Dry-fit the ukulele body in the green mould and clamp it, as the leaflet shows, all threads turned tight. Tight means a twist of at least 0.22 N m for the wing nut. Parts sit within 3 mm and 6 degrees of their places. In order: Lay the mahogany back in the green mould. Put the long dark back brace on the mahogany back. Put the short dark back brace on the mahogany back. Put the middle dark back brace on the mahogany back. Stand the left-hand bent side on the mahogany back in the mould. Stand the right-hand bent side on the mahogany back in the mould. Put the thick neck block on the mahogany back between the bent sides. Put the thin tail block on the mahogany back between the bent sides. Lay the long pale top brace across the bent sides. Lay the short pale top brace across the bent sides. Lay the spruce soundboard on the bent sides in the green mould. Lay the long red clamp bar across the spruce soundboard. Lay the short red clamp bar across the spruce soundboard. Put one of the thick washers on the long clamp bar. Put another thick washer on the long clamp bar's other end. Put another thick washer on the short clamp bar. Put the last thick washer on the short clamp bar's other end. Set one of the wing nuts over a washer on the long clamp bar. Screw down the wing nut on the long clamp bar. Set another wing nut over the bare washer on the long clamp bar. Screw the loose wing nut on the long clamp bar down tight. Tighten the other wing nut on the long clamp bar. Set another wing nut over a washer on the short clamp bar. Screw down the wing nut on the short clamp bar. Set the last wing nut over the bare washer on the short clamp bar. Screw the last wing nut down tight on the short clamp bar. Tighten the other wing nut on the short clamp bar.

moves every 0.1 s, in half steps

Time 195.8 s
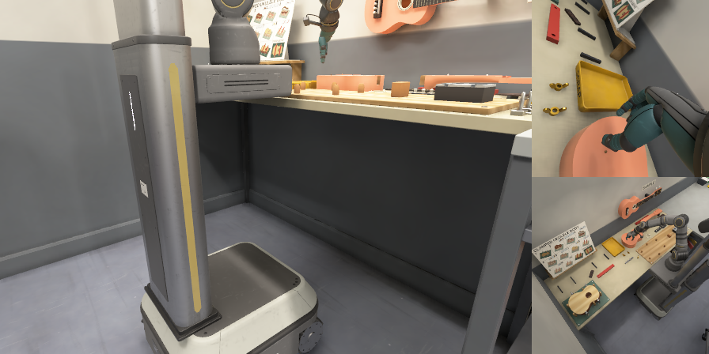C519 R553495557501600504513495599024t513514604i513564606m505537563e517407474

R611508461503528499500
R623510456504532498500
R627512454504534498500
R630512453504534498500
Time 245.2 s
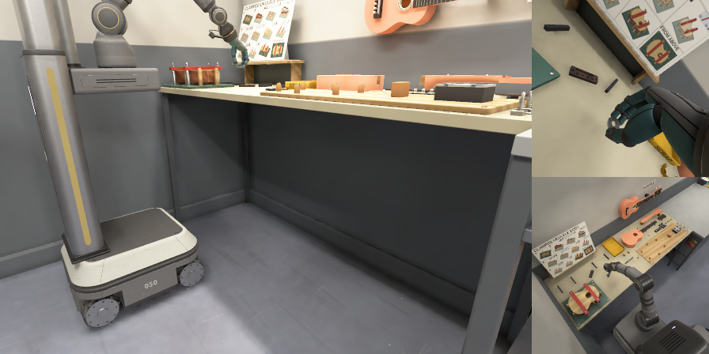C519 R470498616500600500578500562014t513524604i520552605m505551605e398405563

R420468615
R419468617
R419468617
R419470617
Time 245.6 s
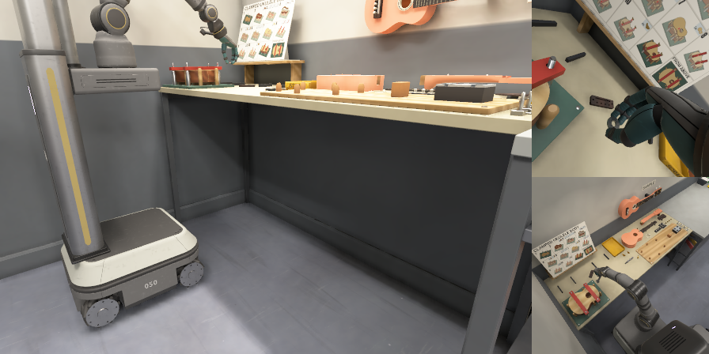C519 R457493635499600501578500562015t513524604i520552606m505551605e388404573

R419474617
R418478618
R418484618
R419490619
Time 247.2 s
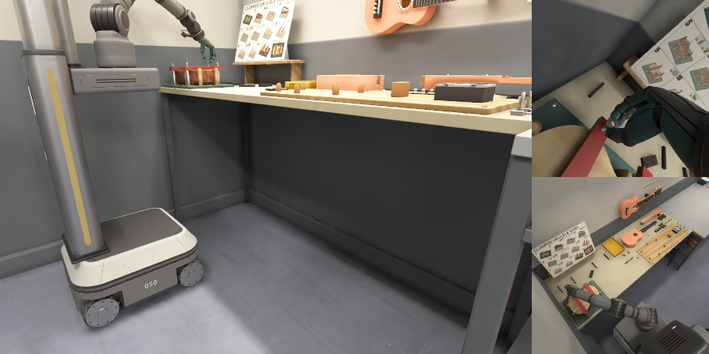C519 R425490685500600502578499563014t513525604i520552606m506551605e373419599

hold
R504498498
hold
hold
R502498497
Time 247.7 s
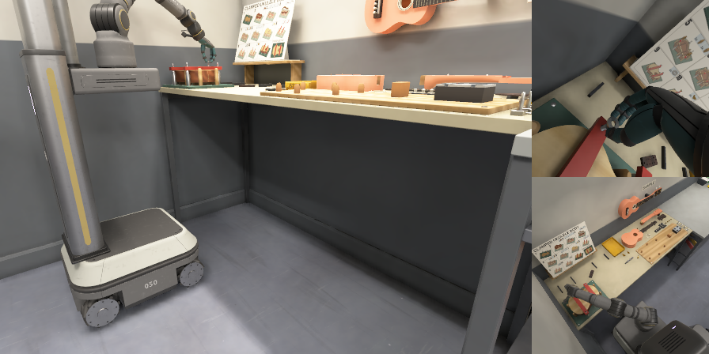C519 R425490684500600502578499563014t513524604i521552606m506551605e373419599

hold
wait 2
R500504500499502502500
R499508502501502503500
R500510500
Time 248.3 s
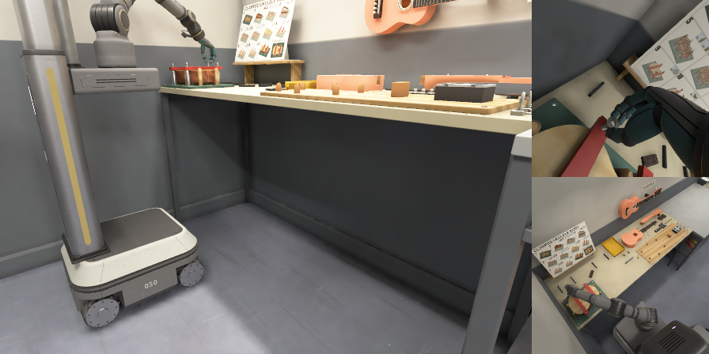C519 R425491684499600502578500562014t513524604i521552606m506551605e373419599

R500510500501500503500
R502506497
hold
R504500498
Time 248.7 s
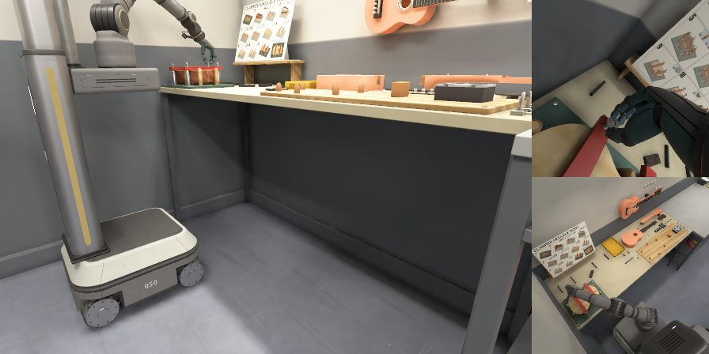C519 R425492684498600502578501562014t513524604i521552606m506551605e373419599

R503500499
R502500501
hold
R499500502
hold
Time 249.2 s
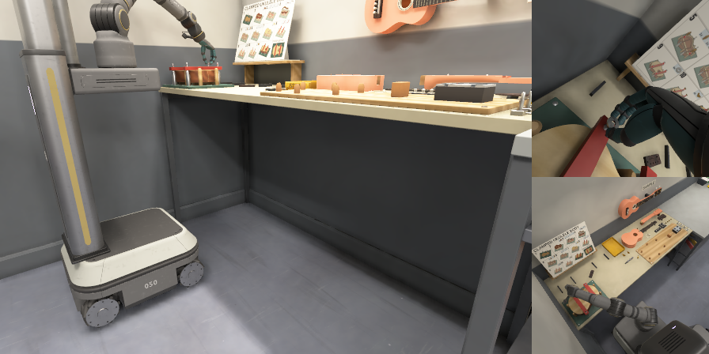C519 R425492685498600502578501562014t513524604i521552606m506551605e373420599

R498498499
R499498497
R500498496
hold
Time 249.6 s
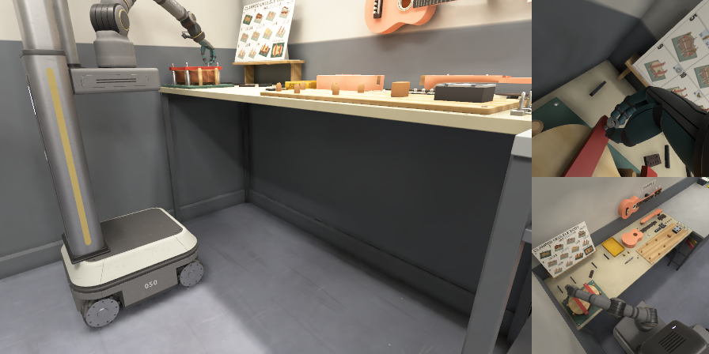C519 R425492685498600502578501562014t513524604i521552605m506551605e373420599

R502500497
R503502499
hold
hold
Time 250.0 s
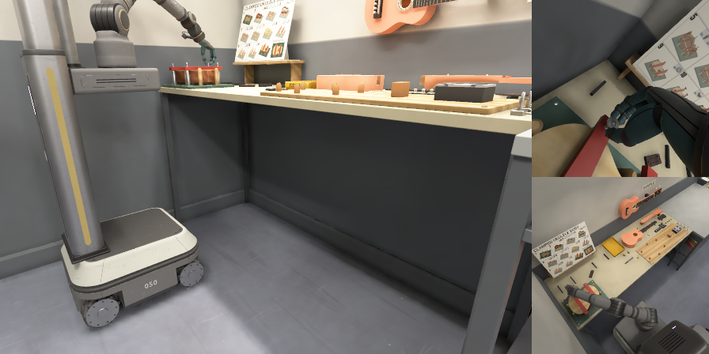C519 R425492685498600502578501562014t513524604i521552605m506551605e373420599

hold
hold
R501510498497500489500
R498516499495500481500
R497516501495500481500
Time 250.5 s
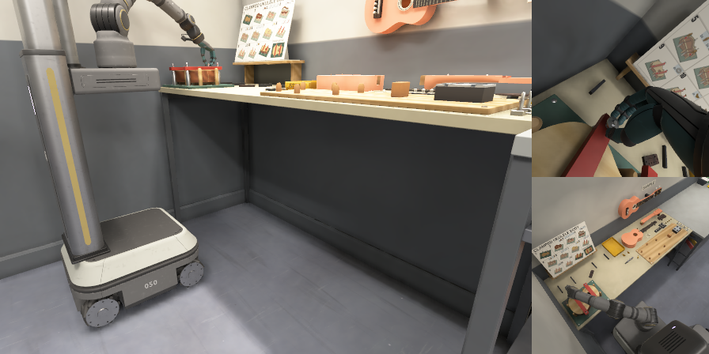C519 R425494685504600500578497562014t513524604i521552605m506551605e371421600

hold
hold
Rt502508498m499496498
hold
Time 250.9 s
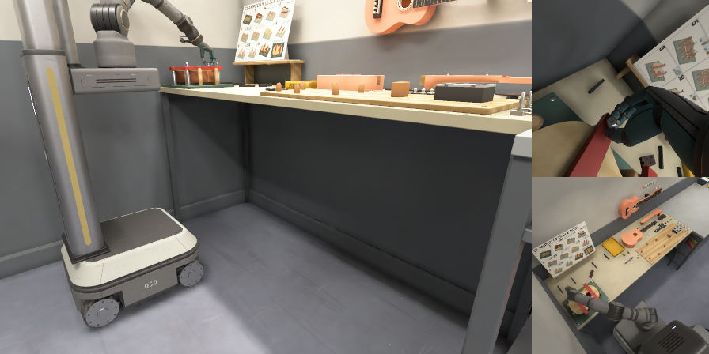C519 R425495685508600499578495562014t513524604i521552605m506551605e369422601

hold
Rt501504499i499497499m500499499
Rt499500500i500499500m501501500
Rt499499500i500501500m501502501
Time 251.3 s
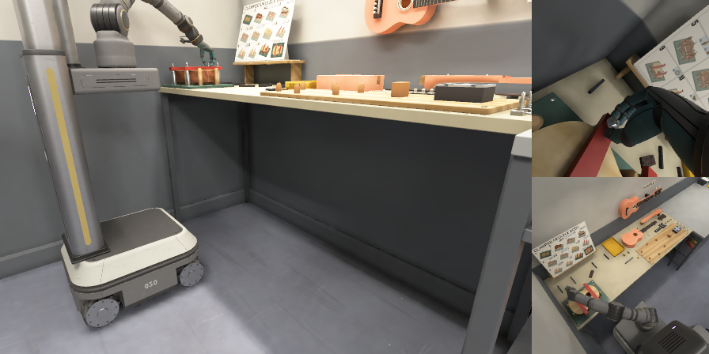C519 R425495685508600499578495562016t513523605i521552606m506551605e369422601

Rt499499500i500502500m500502501
Rt500498500i500503500m500502500
Rt500498500i500503500m500503500
Rt500494500i500507500m500509500
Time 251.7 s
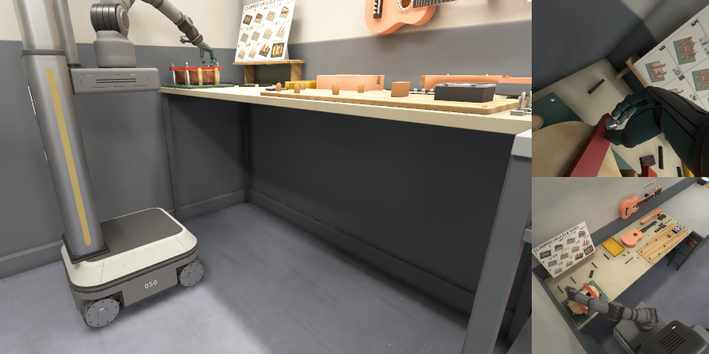C519 R425495685508600499578495562020t513521605i521555606m506553605e369422601

Rt500495500m500508500
Rt500497500
hold
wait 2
R501490498
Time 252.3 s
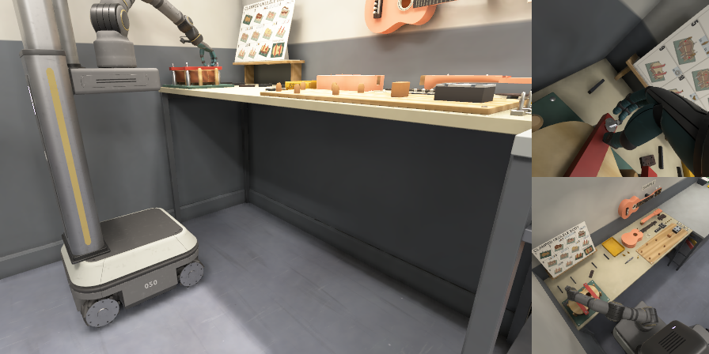C519 R425495685508600499578495562032t513517605i521561606m506561605e369422601

R501474498
R501458498
R501448498
R501452498
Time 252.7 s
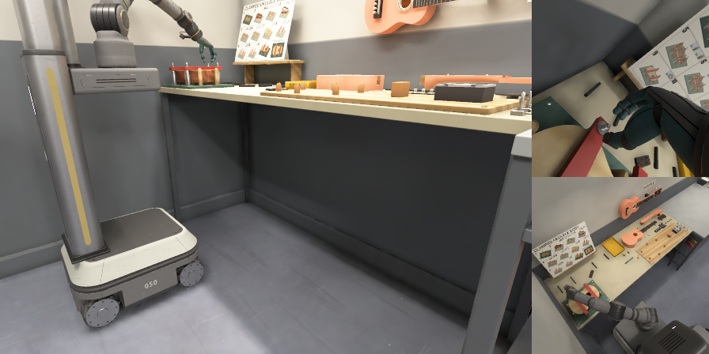C519 R425489685508600499578495562032t513517605i521561606m506561605e369420600

hold
hold
hold
R503498499
hold
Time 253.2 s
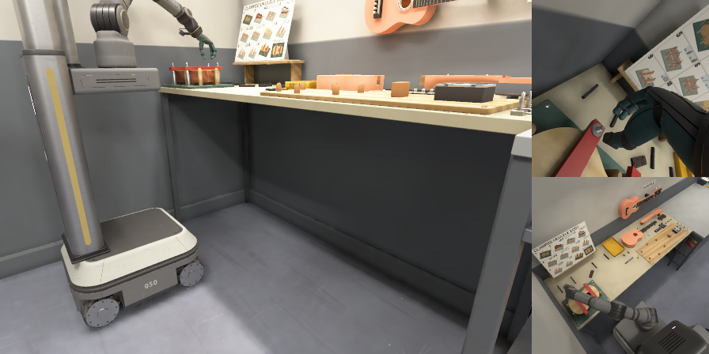C519 R425486685508600499578495562032t513517605i521561606m506561605e369419599

R506498494
R518502471
R536506442499500502500
R556510410
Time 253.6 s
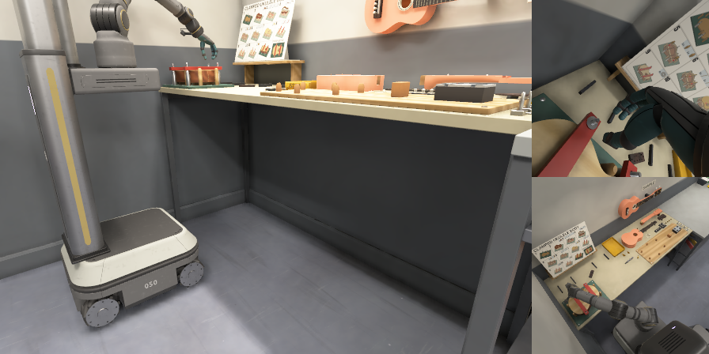C519 R428487679507600499578495562032t513517605i521561606m506561605e370417597

R568514389501500503500
R576516377501500503500
R578518374
R581520373
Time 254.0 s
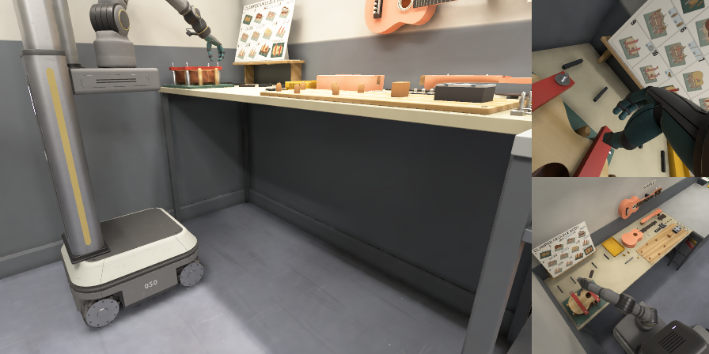C519 R440489660506600499578496562032t513517605i521561606m506561605e374409588

R582522374499502502500
R584522376500502504500
R586522377
R587524378
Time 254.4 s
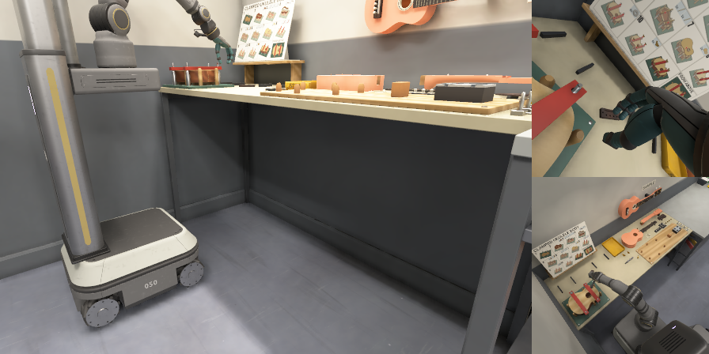C519 R453493640504600499579497562032t513517605i521561606m506561605e382405579

R587524378
R587524378499500502500
R587524378501500503500
R588524376
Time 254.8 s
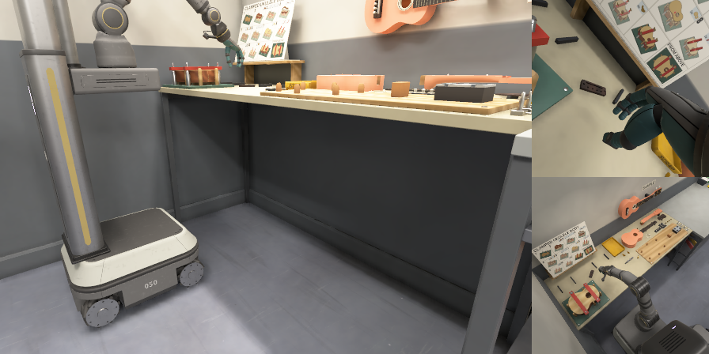C519 R465497623504600499578498562032t513517605i521561606m506561605e393404568

R588524376
R588524376501500503500
R588524376
R588524376
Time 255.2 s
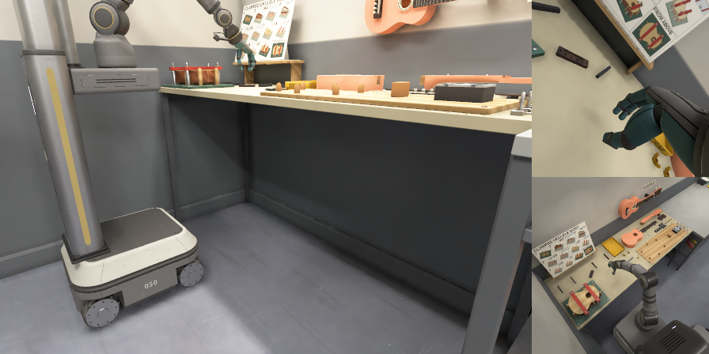C519 R480502601502600499578499562032t513517605i521561606m506561605e404408554

R588524376501502503500
R587524378
R586526377
R586526377
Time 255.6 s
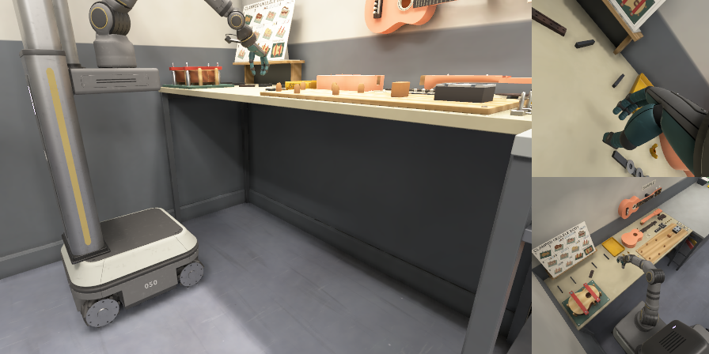C519 R494506581501600500579500562032t513517605i521561606m506561605e413416541

R582526382502500501500
R573524397
R558522418499500502500
R535514447
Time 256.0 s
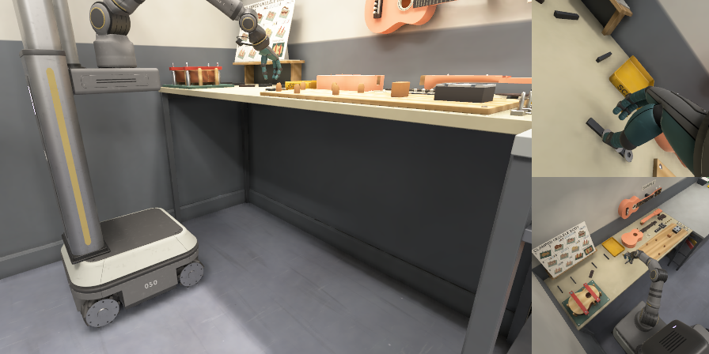C519 R505509565500600500578500562032t513517605i521561606m506561605e418426532

hold
hold
hold
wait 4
R500500504
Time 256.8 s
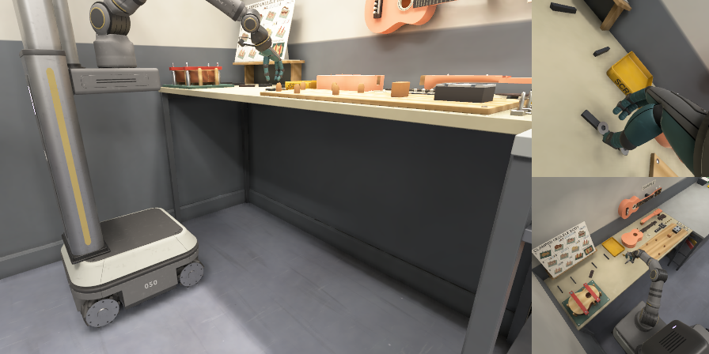C519 R507510563500600499579501562032t513517605i521561606m506561605e419428531

hold
hold
hold
hold
R503508499
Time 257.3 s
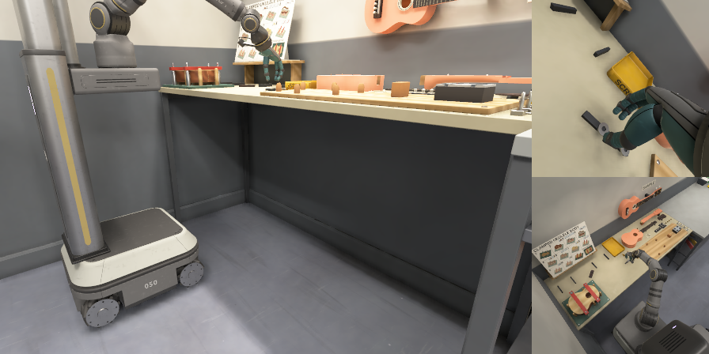C519 R507510563500600499579501562032t513517605i521561606m506561605e420428531

R504520498503500499500
R504532498
R503540499
R502538501500500500500
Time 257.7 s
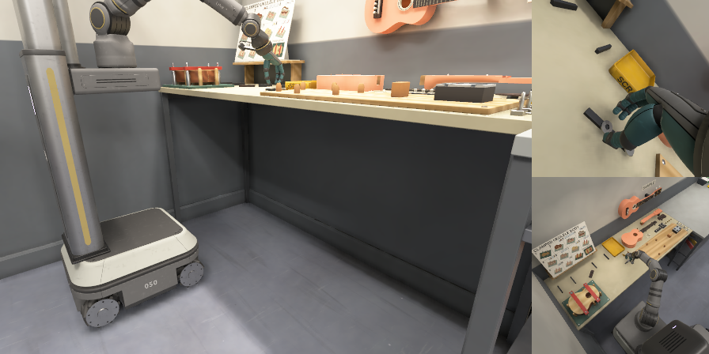C519 R507514563500600501578500562032t513517605i521561606m506561605e421431530

R499532502
R499520502
hold
R500504500
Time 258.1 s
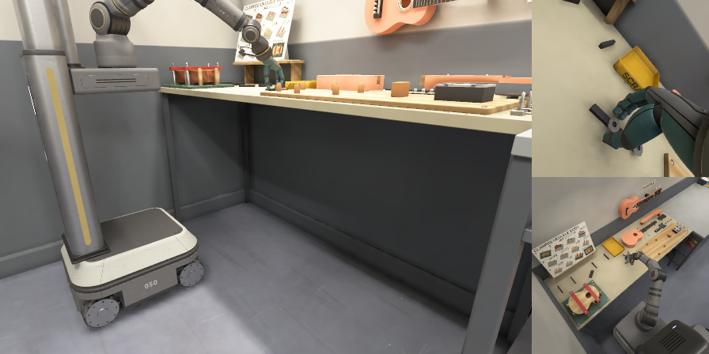C519 R507518563500600500578500562032t513517605i521561606m506561605e422433530

hold
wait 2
Rt500506500i499494500m500495500
R502500501
R503500499t500506500i500493500m500495500
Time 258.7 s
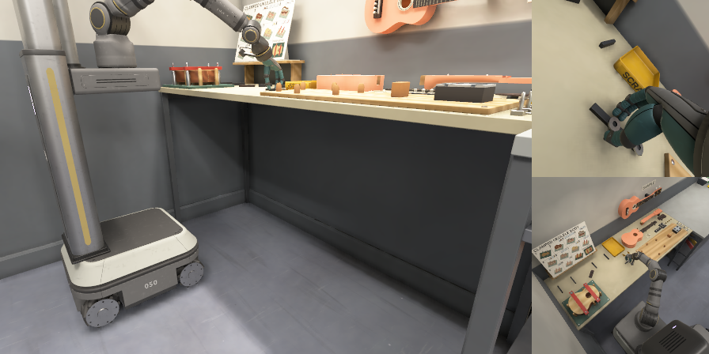C519 R507519563500600500578500562024t513521605i520557606m506558605e422433530

Rt500505500i500493500m500495500
Rt500504500i500494500m500495500
Rt500500499i500498500m500495500
Rt500503499i500497499m500499499
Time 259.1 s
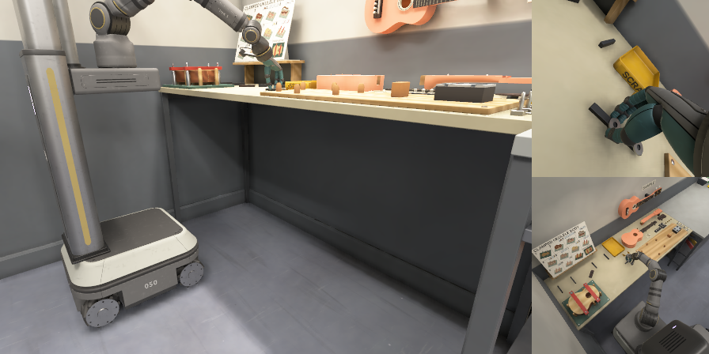C519 R507519563500600500578500562016t513524605i520552606m506554606e422433530

Rt501508498i499496498m499498498
Rt501512497i499495498m499497498
Rt501513496i499495498m500495498
Rt501511497
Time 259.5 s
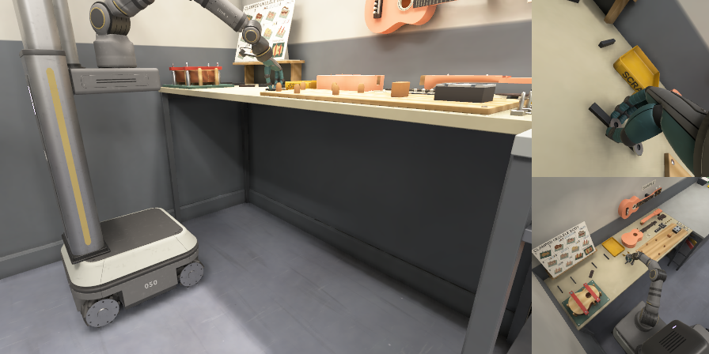C519 R507519563500600500578500562014t513526604i520550605m505553605e422433530

Ri499494498
hold
hold
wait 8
R500494500
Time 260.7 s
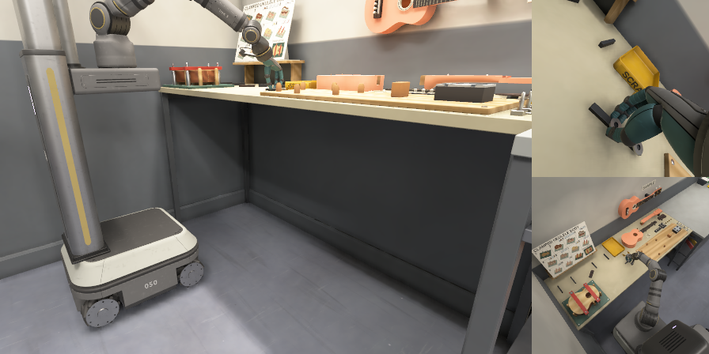C519 R508519563500600500578500562014t513526604i520550605m506553605e422433530

R500484500
R500472500
R499460502
R499460502
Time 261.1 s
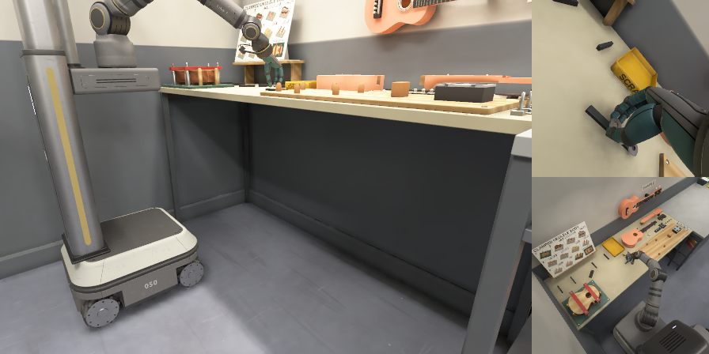C519 R508516563500600500578500562014t513526604i520550605m506553605e421431530

hold
hold
R500496500
R500498500
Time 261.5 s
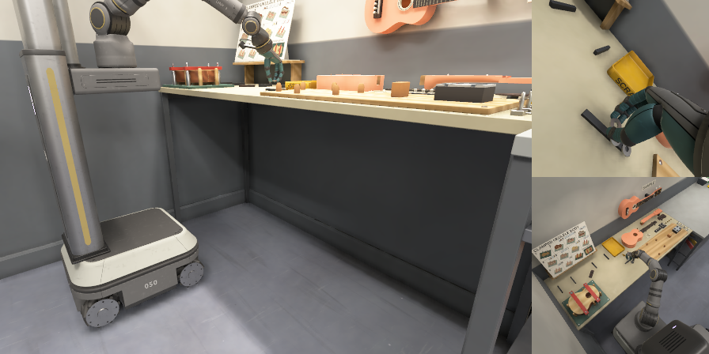C519 R507512563500600500578500562014t513526604i520550605m506553605e420430530

hold
R496498502
R478490520500502500500
R454480540497504501500
R430472565497506501500
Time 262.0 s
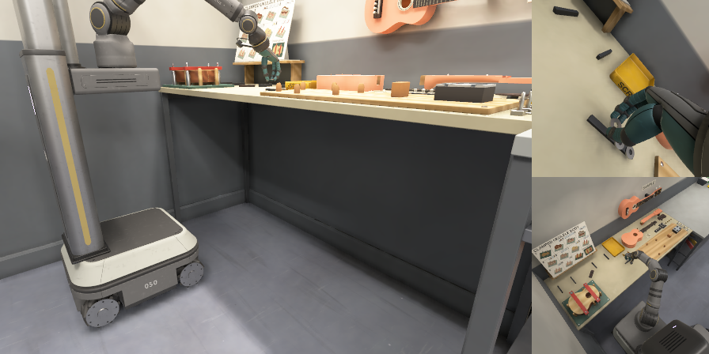C519 R505511565500600500579500561014t513526604i520550605m506553605e419426531

R410470581496508502500
R399470591496510502500
R395470595493510503500
R393472594493510503500
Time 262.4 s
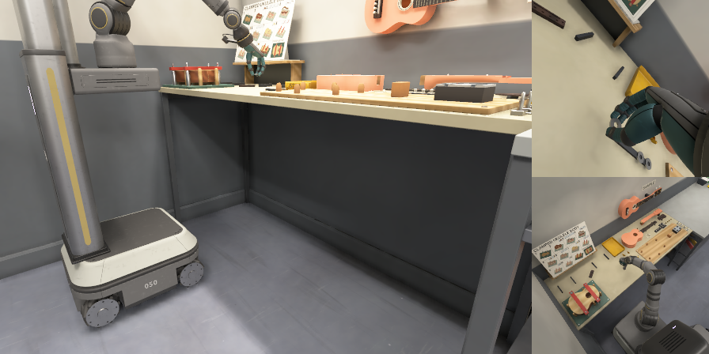C519 R487505581499600497582503557014t513526604i520550605m506553605e410413541

R393474594493510503500
R393474594495510504500
R393474594495510504500t500510497i499495499
R395474595496510502500
